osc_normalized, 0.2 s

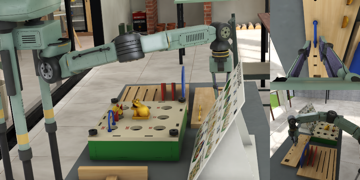R 863 60 64, 0 0 -100, -100 -1 0, 22. Base. Camera 876 -1640 611, -20 94 -29, 98 18 -7

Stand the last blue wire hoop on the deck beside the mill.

[-0.001, -0.003, -0.035, 0.000, 0.000, 0.000, 0.63, 0.000, 0.000, 0.000]
